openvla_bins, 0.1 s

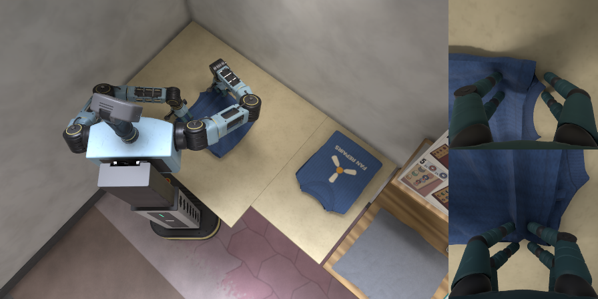R -8 -310 1892, 9 33 94, -70 -65 30, 17, tips 19 -19 129, 19 14 129, -19 15 129, -19 -14 129. L -211 -168 1868, 12 36 93, -70 -63 33, 64, tips 19 40 131, 19 -40 131, -19 -40 131, -19 40 131. Base. Camera 1700, -9 -33 -94

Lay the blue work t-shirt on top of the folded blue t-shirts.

127 127 124 128 128 128 45 128 123 129 128 135 130 128 135 130 128 120 130 128 128 128 128 128 128 147 128 128 128 128 128 128 128 128 128 128 128 128 128 128 128
